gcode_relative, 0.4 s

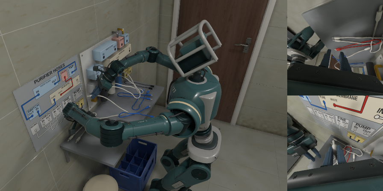R 549 143 1105, 52 47 -72, 68 -74 1, 13. L 473 245 981, -28 -49 -83, 87 -50 1, 28. Base. Camera -62 955 1763, 30 -78 -56, -93 -37 1

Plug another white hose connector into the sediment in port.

T1 G91 G1 X7.8 Y-8.9 Z72.6 A0.7 B-1.2 C-11.0 S0.0
T2 G91 G1 X10.2 Y16.1 Z2.0 A-6.1 B3.0 C14.5 S27.8
